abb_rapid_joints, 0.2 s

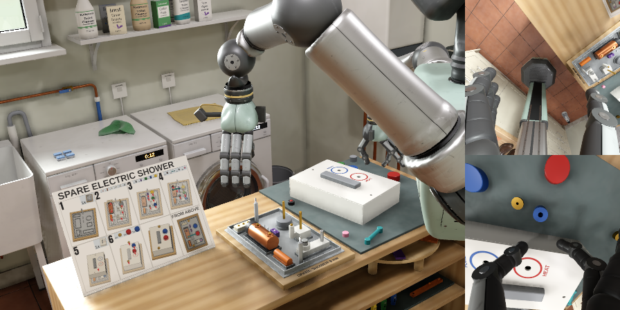R joints 78 97 -110 56 -66 18 -110, 189 -807 119, -3 2 -100, -95 30 4, 42, tips 0 -31 145, 23 102 129, 0 29 147, -23 102 129. L joints 138 3 -117 94 -63 46 -89, 484 -28 438, 0 0 -100, 0 -100 0, 126, tips 0 76 145, 23 -74 147, 0 -74 147, -23 -74 147. Torso joints 909. Base. Camera 232 1002 903, 24 -89 -38, -97 -23 -6
T_ROB_R: MoveAbsJ [77.8,97.3,-109.5,56.1,-65.9,18.2,-110.3], vmax, fine, tool0;
T_ROB_R: g_MoveTo 41.8;
T_ROB_R: Set_thumb [0.0,-30.8,144.6];
T_ROB_R: Set_index [23.0,102.3,129.1];
T_ROB_R: Set_middle [0.0,28.7,146.7];
T_ROB_R: Set_ring [-23.0,102.1,129.2];
T_ROB_L: MoveAbsJ [137.9,3.3,-116.8,94.2,-62.7,46.0,-89.2], vmax, fine, tool0;
T_ROB_L: g_MoveTo 126.1;
T_ROB_L: Set_thumb [0.0,75.8,144.9];
T_ROB_L: Set_index [23.0,-74.1,146.5];
T_ROB_L: Set_middle [0.0,-74.1,146.5];
T_ROB_L: Set_ring [-23.0,-74.1,146.5];
Set_torso [908.6];
Set_base [0.0,0.0,0.0];

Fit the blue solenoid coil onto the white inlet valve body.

T_ROB_R: MoveAbsJ [71.9,91.0,-118.4,47.0,-54.3,29.6,-109.6], vmax, fine, tool0;
T_ROB_R: g_MoveTo 42.2;
T_ROB_R: Set_thumb [0.0,-31.0,144.5];
T_ROB_R: Set_index [23.0,101.7,129.9];
T_ROB_R: Set_middle [0.0,29.4,146.7];
T_ROB_R: Set_ring [-23.0,102.2,129.1];
T_ROB_L: MoveAbsJ [137.9,3.4,-116.8,94.3,-62.7,46.0,-89.3], vmax, fine, tool0;
Set_base [0.1,0.1,0.0];
